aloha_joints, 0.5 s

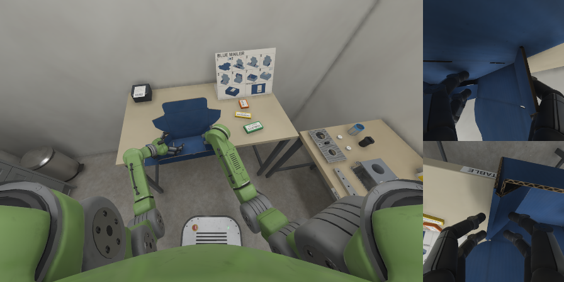R joints -26 -3 27 88 19 -93 -60, 569 -2 876, 56 10 -82, -35 93 -12, 39, tips 18 -21 147, 18 34 148, -18 26 147, -18 -21 147. L joints 26 -9 21 80 82 -84 -154, 560 207 840, 66 -57 -49, 71 67 18, 86, tips 19 51 146, 18 -51 147, -18 -50 147, -18 51 147. Torso joints 725. Base. Head 0 57. Camera 99 1 1559, 54 0 -84, 0 -100 0
[0.449, -0.159, 0.362, 1.400, 1.435, -1.459, -2.695, 0.68, 0.019, 0.051, 0.146, 0.018, -0.051, 0.147, -0.018, -0.050, 0.147, -0.018, 0.051, 0.147, -0.452, -0.059, 0.465, 1.539, 0.327, -1.620, -1.044, 0.31, 0.018, -0.021, 0.147, 0.018, 0.034, 0.148, -0.018, 0.026, 0.147, -0.018, -0.021, 0.147, 0.725, 0.000, 0.000, 0.000, -0.002, 1.002]

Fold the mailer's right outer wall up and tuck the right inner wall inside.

[0.441, -0.164, 0.348, 1.399, 1.414, -1.423, -2.741, 0.67, 0.018, 0.050, 0.146, 0.018, -0.051, 0.148, -0.018, -0.051, 0.147, -0.018, 0.048, 0.147, -0.487, -0.182, 0.384, 1.673, 0.081, -1.233, -1.203, 0.25, 0.019, -0.022, 0.147, 0.018, 0.027, 0.146, -0.018, 0.021, 0.147, -0.018, -0.021, 0.147, 0.725, 0.000, 0.000, 0.000, -0.003, 1.002]
